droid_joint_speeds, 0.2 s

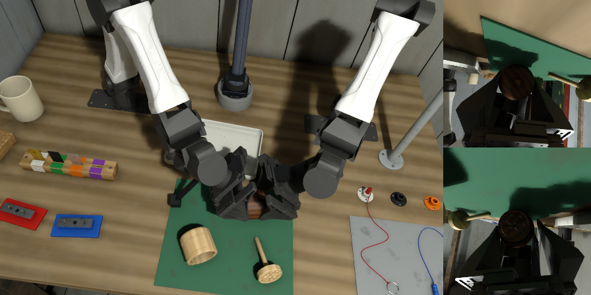R joints 41 17 117 6 53 -56, 349 45 35, -1 79 -61, -94 -21 -26, 74. L joints 22 0 135 9 50 -43, 340 92 34, 16 -76 -63, 98 20 1, 64. Camera 704 7 741, -58 -3 -81, -11 99 5

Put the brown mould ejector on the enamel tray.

[-0.18, -0.01, 0.14, 0.01, -0.09, -0.12, 0.01, 0.00, 0.00, 0.00, 0.00, 0.00, 0.00, 0.21]
